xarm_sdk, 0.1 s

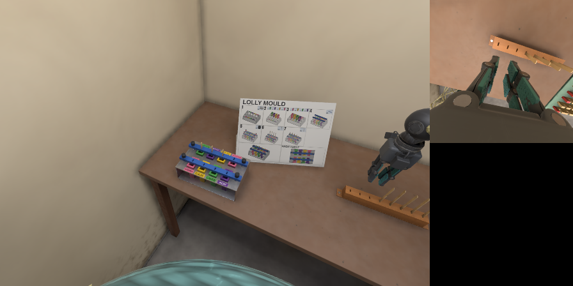R 730 -339 194, 0 1 -100, -9 -100 -1, 21. Base. Camera 126 29 779, 66 26 -71, 37 -93 0
arm.set_servo_cartesian([729.9, -338.5, 193.8, -179.5, 0.2, -4.9])
arm.set_gripper_position(159)
base.move(0.0, 0.0, 0.0)

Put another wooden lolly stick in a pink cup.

arm.set_servo_cartesian([734.2, -384.7, 188.4, -179.5, 0.2, -5.3])
